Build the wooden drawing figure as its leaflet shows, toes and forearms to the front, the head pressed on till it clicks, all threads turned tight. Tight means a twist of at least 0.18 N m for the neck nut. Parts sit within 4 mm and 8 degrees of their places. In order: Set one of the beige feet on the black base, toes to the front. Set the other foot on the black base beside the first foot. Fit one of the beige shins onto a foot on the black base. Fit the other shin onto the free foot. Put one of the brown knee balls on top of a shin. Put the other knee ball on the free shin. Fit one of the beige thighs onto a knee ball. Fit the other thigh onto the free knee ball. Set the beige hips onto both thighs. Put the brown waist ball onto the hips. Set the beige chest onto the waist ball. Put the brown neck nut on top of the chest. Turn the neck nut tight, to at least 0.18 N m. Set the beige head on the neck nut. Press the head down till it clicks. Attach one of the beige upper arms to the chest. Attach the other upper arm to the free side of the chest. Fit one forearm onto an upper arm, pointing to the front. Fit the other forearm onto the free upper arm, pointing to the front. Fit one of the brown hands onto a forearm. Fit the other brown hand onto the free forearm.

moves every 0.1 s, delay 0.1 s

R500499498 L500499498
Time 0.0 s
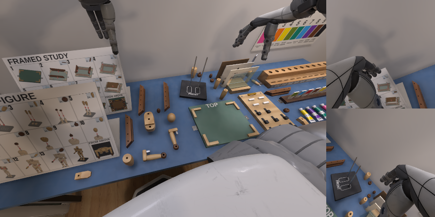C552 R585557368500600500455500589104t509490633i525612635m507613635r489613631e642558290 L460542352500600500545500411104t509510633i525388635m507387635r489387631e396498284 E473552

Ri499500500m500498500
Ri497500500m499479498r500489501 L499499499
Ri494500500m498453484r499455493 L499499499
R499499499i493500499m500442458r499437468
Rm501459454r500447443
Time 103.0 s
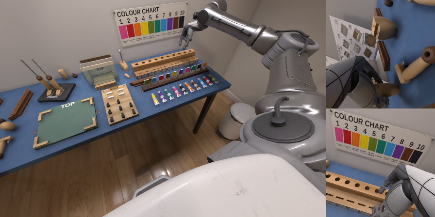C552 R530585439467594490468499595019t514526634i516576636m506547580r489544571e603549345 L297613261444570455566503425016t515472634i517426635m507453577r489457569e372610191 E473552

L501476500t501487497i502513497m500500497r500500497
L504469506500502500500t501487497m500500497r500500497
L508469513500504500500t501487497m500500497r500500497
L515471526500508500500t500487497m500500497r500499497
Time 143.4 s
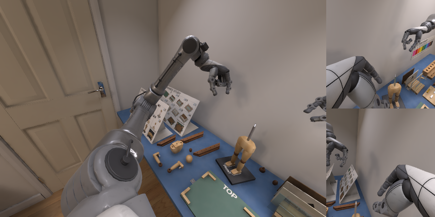C530 R623553332454580537516466593007t516534635i517567635m507547580r489544571e633557209 L563549371513587452403500474027t514479634i516419636m507453580r489456571e475571374 E555530

R500481498e499482502 L500480498e503481500
R500479498e499481503 L500480498e503481500
R500478498e499481503 L499478498e503480500
R499479498e499481503 L499479498e503480500
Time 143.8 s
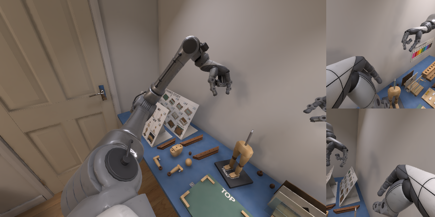C530 R623553332454580537516466593007t516534635i517567635m507547580r489544571e633558209 L563549371513587452403500474027t514479634i516419636m507453580r489456571e475572374 E555530

R499479498e499481502 L499479498e503480500
R499480498e499481502 L500480498e503481500
R500480498e499481503 L500480499e503481500
R500481499e499482503 L500480499e503481500
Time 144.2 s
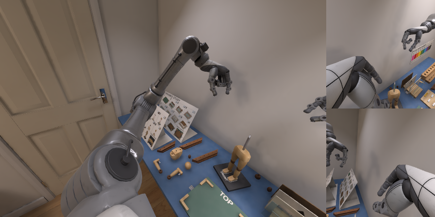C530 R623553332454580537516466593007t516534635i517567635m507547580r489544571e633556209 L563549371513587452403500474027t514479634i516419636m507453580r489456571e475571374 E555530

R500481498e499483503 L499481498e503482500
R499481498e499483503 L499481498e503482500
R499480498e499482502 L499480498e503481500
R499480498e499481503 L500480498e503481500
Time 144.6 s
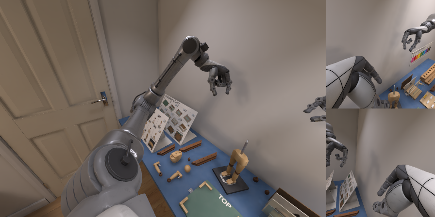C530 R623553332454580537516466593007t516534635i517567635m507547580r489544571e633558209 L563549371513587452403500474027t514479634i516419636m507453580r489456571e475572374 E555530

R499479498e499481503 L500479498e503481500
R500481498e499483503 L500481498e503482500
R500482498e499483503 L499481498e503482500
R500482498e499483503 L499481498e503482500
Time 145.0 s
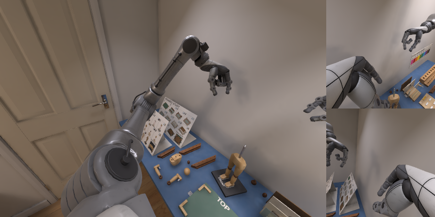C530 R623553332454580537516466593007t516534635i517567635m507547580r489544571e633557209 L563549371513587452403500474027t514479634i516419636m507453580r489456571e475571374 E555530

R499481498e499483503 L499481498e503482500
R499483498e499484502 L500483498e502484499
R499487498e499486502 L500487498e501487499
R499492498e499492502 L500492498
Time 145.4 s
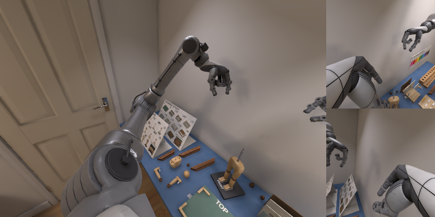C530 R623554332454580537516466593007t516534635i517567635m507547580r489544571e633558209 L563549371513587452403500474027t514479634i516419636m507453580r489456571e475572374 E555530

R500497498e499498502
hold
hold
hold
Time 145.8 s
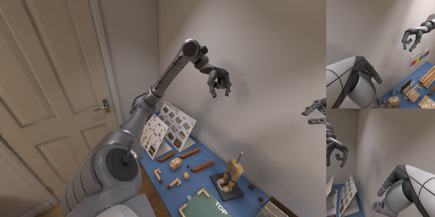C530 R623555332454580537516466593007t516534635i517567635m507547580r489544571e633559209 L563551371513587452403500474027t514479634i516419636m507453580r489456571e475573374 E555530

L499498497
hold
L499501498501501500500e500499500
L500507499502503501500e492494501
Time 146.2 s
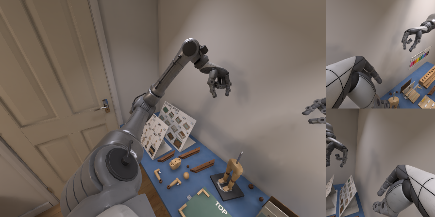C530 R623555332454580537516466593007t516534635i517567635m507547580r489544571e633559209 L563551371513587452403500474027t514479634i516419636m507453580r489456571e474573374 E555530

L501515500503506502500e484488502
L499524501504508503500e475482502
L495532505504508502500e468477501
L489541511503507502500e462471499
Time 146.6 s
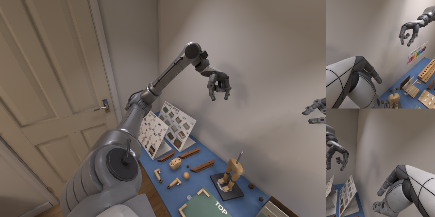C530 R623555332454580537516466593007t516534635i517567635m507547580r489544571e633559209 L563559372506589455401498483027t514479634i516419636m507453580r489456571e464566374 E555530

L481550519502505502500e457465496
Re499502503 L470556528502502502500e453461492
L457559536503497501500e453458487
L443559544504492500500e454457483
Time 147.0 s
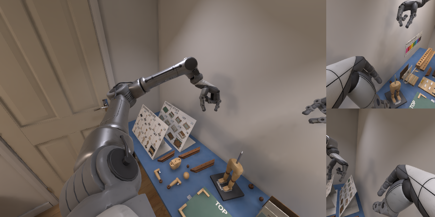C530 R623555332454580537516466593007t516534635i517567635m507547580r489544571e633559209 L554580381501590457401495489027t514479634i516419636m507453580r489456571e445550371 E555530

L429555549506488500500e457458479
L418547551508485501500e460459475
L411538549511483502500e466461474
L410529544512483503500
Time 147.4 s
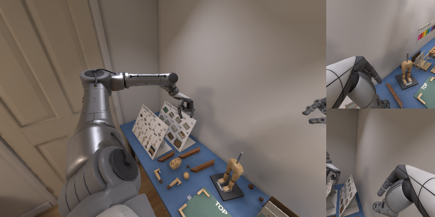C530 R623555332454580537516466593007t516534635i517567635m507547580r489544571e633559209 L525603402507594466404497471027t514479634i516419636m507453580r489456571e427532360 E555530

L414519537512484503500
L424512528511486504500
L442505519509490504500e488485485
L465502510506494503500
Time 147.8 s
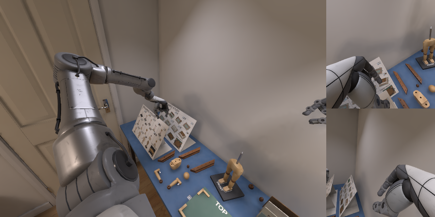C530 R623555332454580537516466593007t516534635i517567635m507547580r489544571e634559209 L495610417510598481412499453027t514479634i516419636m507453580r489456571e421522353 E555530

L486500503
hold
L501499498
hold
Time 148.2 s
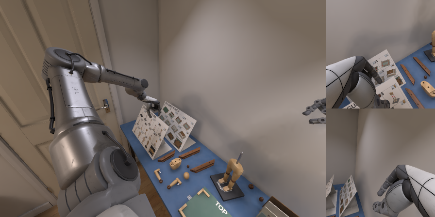C530 R623555332454580537516467593007t516534635i517567635m507547580r489544571e634559209 L486611420508599486415500448027t514479634i516419636m507453580r489456571e419520350 E555530

L500498498
hold
hold
L501497497
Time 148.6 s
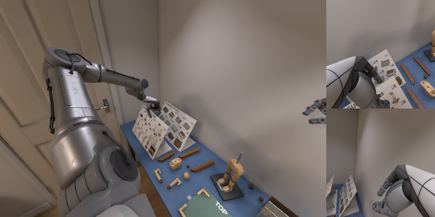C530 R623555332454580537516466593007t516534635i517567635m507547580r489544571e634559209 L486611420508599486415500448027t514479634i516419636m507453580r489456571e419520350 E555530

hold
hold
hold
B500501499
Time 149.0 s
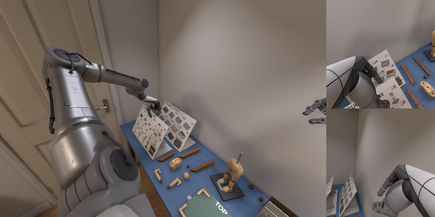C530 R623555332454580537516466593007t516534635i517567635m507547580r489544571e634559209 L486611420508599486415500448027t514479634i516419636m507453580r489456571e418520350 E555530

B499505498
B497510495
B495517491
B493523488
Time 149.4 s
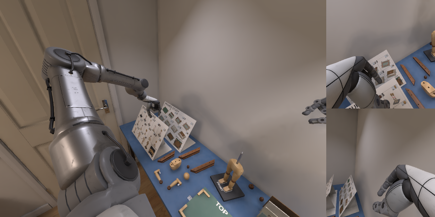C530 R623555332454580537516466593007t516534635i517567635m507547580r489544571e633559210 L486611420508599486415499448027t514479634i516419636m507453580r489456571e418520350 E555530

B491529485
B490534482
B489539479
B488544477
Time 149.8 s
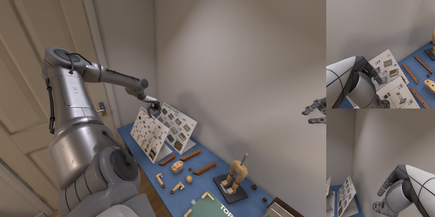C530 R623555332454580537516466593007t516534635i517567635m507547580r489544571e633559210 L486611420508599486415500448027t514479634i516419636m507453580r489456571e418520350 E555530

B486549475
B485553473
B485557470
B484560468
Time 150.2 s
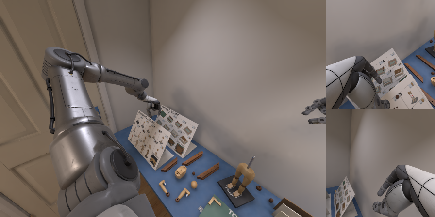C530 R623555332454580537516466593007t516534635i517567635m507547580r489544571e633559210 L486611420508599486415500448027t514479634i516419636m507453580r489456571e418520350 E555530

B483563467
B482565467
B483565466
B482567465
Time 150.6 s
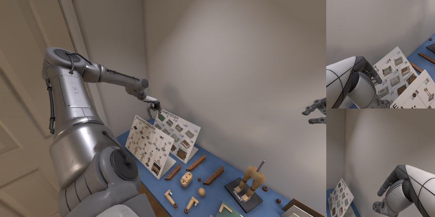C530 R623555332454580537516466593007t516534635i517567635m507547580r489544571e634559209 L486611420508599486415500448027t514479634i516419636m507453580r489456571e419520350 E555530

B482568464
B482568465
B482566465
B482565466
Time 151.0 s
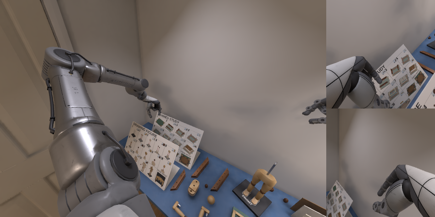C530 R623555332454580537516466593007t516534635i517567635m507547580r489544571e634559209 L486611420508599486415500448027t514479634i516419636m507453580r489456571e419520350 E555530

B483563467
B484561469
B484558470
B485554471
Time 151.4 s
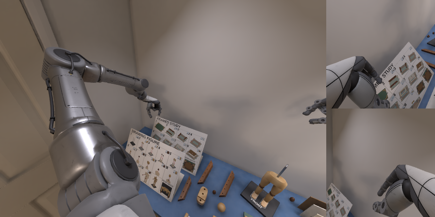C530 R624555332454580537516466593007t516534635i517567635m507547580r489544571e636559208 L487611420508599486415500448027t514479634i516419636m507453580r489456571e420520347 E555530

B486550473
B487546476
B488541479
B490536481
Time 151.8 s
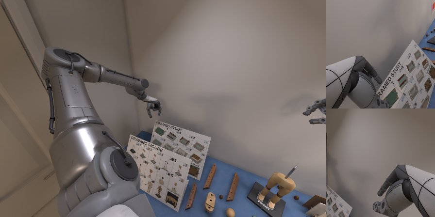C530 R624555332454580537516466593007t516534635i517567635m507547580r489544571e636559208 L487611419508599486415499448027t514479634i516419636m507453580r489456571e420520347 E555530

B492530484
B493525487
B494519490
B496513493
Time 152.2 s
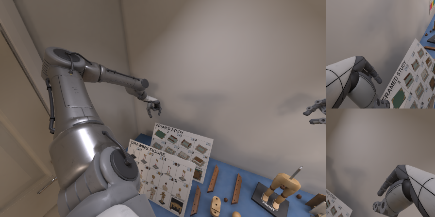C530 R624555332454581537516467593007t516534635i517567635m507547580r489544571e634559208 L487611419508599486415499448027t514479634i516419636m507453580r489456571e419520349 E555530

B498507496
hold
hold
hold
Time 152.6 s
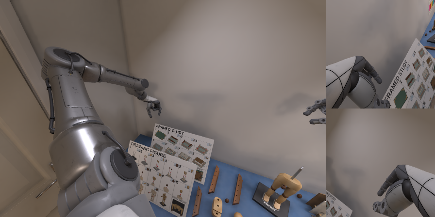C530 R624555332454580537516466593007t516534635i517567635m507547580r489544571e634559208 L487611419508599486415500448027t514479634i516419636m507453580r489456571e419520349 E555530

hold
hold
L489504504t500502500i500498500
L480509510
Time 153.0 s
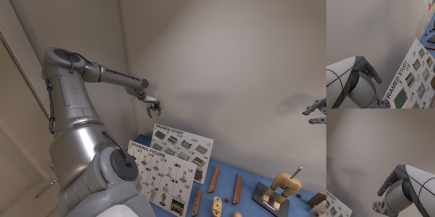C530 R623555332454580537516466593007t516534635i517567635m507547580r489544571e634559209 L486611420508599486415500448027t514479634i516419636m507453580r489456571e418520350 E555530

L470515516
L466521518500499500500
L469526515
L477529511
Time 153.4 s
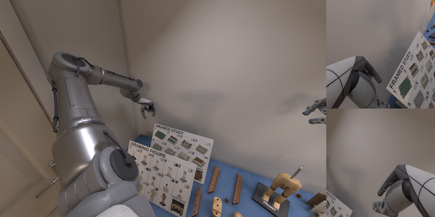C530 R623555332454580537516466593007t516534635i517567635m507547580r489544571e634559209 L473620427508599486415500447029t513481634i516417636m506453580r489456571e420525353 E555530

L487532506
L494534502
L498534499
L499534498
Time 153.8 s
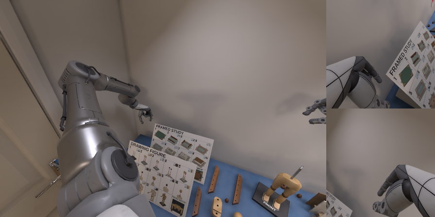C530 R623555332454580537516466593007t516534635i517567635m507547580r489544571e634559209 L469634429508599486415499447029t513481634i516417636m506453580r489456571e424533358 E555530

L500534498
L499535498
L500534498
L499535498
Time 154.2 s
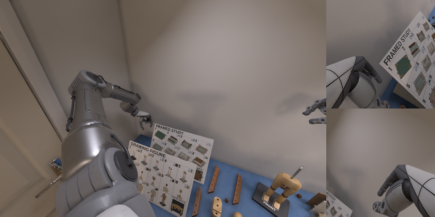C530 R623555332454580537516466593007t516534635i517567635m507547580r489544571e634559209 L469649429508599486415499447029t513481634i516417636m506453580r489456571e426543362 E555530

L500534499e502534505
L500534498e500535502
L500534498e500536502
L500534498e502536501
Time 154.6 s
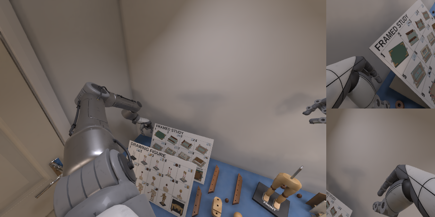C530 R623555332454580537516467593007t516534635i517567635m507547580r489544571e634559209 L470663429508599486415499447029t513481634i516417636m506453580r489456571e426555363 E555530

L500534498e501539499
L500535498e501542497
R500499498 L500534499e502543495
L500533498e505541495
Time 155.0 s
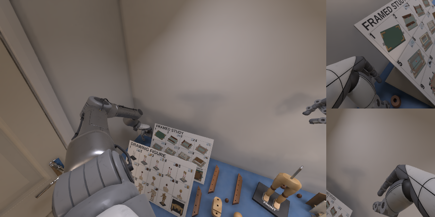C530 R623555332454580537516466593007t516534635i517567635m507547580r489544571e634559209 L470676429508599486415499447029t513481634i516417636m506453580r489456571e426567362 E555530

L500530498e507538495
L501525498e507532494
L500514498
hold
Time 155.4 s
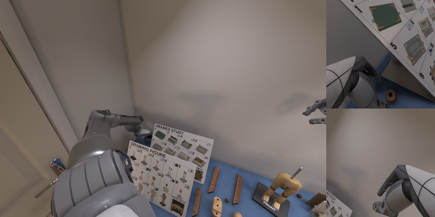C530 R623555332454580537516466593007t516534635i517567635m507547580r489544571e634559209 L470689429508599486415499447029t513481634i516417636m506453580r489456571e427582360 E555530

hold
hold
hold
hold
L500499500
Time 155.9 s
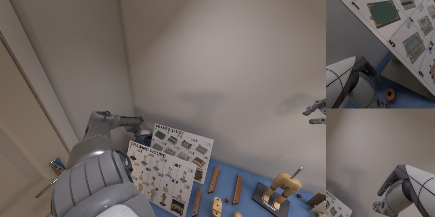C530 R623555332454580537516466593007t516534635i517567635m507547580r489544571e634559209 L470689429508599486415499447029t513481634i516417636m506453580r489456571e427584360 E555530

hold
hold
hold
L501507497t500499500i500502500
L503515495
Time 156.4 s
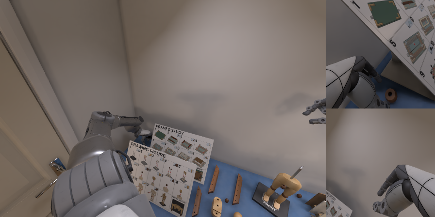C530 R623555332454580537516466593007t516534635i517567635m507547580r489544571e634559209 L470689429508599486415499447029t513481634i516417636m506453580r489456571e428585360 E555530

L503519494i500501500
L502517496
L501516496
L501514496
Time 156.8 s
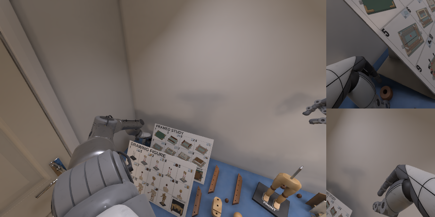C530 R623555332454580537516467593007t516534635i517567635m507547580r489544571e634559209 L471697428508599486415499447028t514480634i516419636m506453580r489456571e431592358 E555530

L500508497
hold
hold
hold
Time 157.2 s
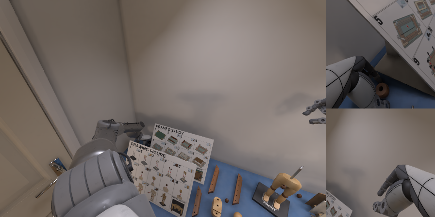C530 R623555332454580537516466593007t516534635i517567635m507547580r489544571e634559209 L471701428508599486415499447028t514480634i516419636m506453580r489456571e433595358 E555530

Lt500497500i500504500
Lt501495500i500506500
Li500506500
Lt501496500i500506500
Lt501496500i500506500
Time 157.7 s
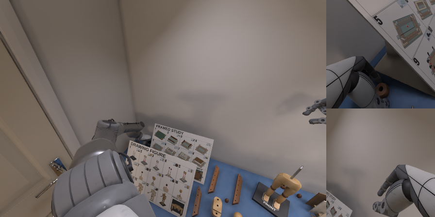C530 R623555332454580537516466593007t516534635i517567635m507547580r489544571e634559209 L471701427508599486415499447020t514475634i516425636m506453580r489456571e433594358 E555530

Li500506500
Lt500499500i500503499
Lt500495499i500507498m500500499r500500499
Lt501490498i501510497m500500497r500500497
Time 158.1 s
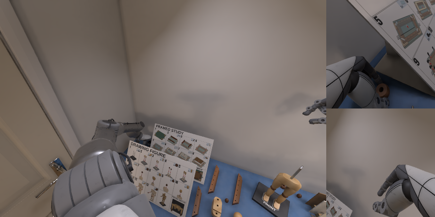C530 R623555332454580537516466593007t516534635i517567635m507547580r489544571e634559209 L471700428508599486415499447018t514475634i516428636m507453580r489456571e433594358 E555530

Lt501488497i502511497m500500496
L500492499t501487497i502512497r500500497
L499481500t501488497m500500497r500500497
L498470501t501488497m500500497r500500497
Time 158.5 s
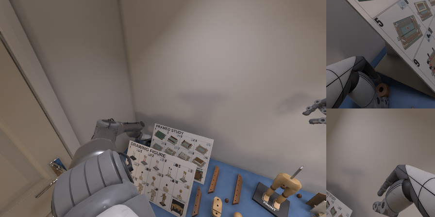C530 R623555332454580537516467593007t516534635i517567635m507547580r489544571e634559209 L471699428508599486415499447017t515474634i517428635m507453576r489456568e432594358 E555530

L498465501t501488497m500500497r500500497
L498459501t501488498m500500497r500499497e489465506
L499452500t501488498m500500497r500499497
L499446500t501488498m500500497r500499497
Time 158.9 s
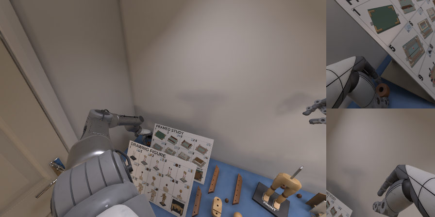C530 R623555332454580537516466593007t516534635i517567635m507547580r489544571e634559209 L470682429508599487415499447017t515474634i517428635m507453571r489455563e424576360 E555530

L499443499t501488497m500500497r500499498
L499442499t501488497m500499498r500499498
L499442499t501488497m500499498r500499499
L499443499t501488497m500498499r500499499
